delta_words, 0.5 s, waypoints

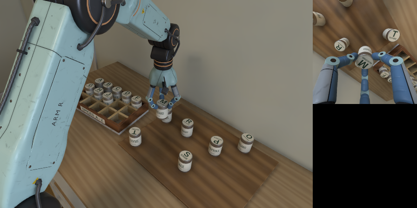R 28 517 662, 1 100 0, -89 1 46, 38, tips 0 -27 146, 23 14 146, -23 13 146. Base. Camera 678, 1 62 79, 100 -1 0

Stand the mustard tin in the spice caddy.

R left 166 down 4 away 107 tipaway 0 close 15t500517493i481488491m519487490 B500500500
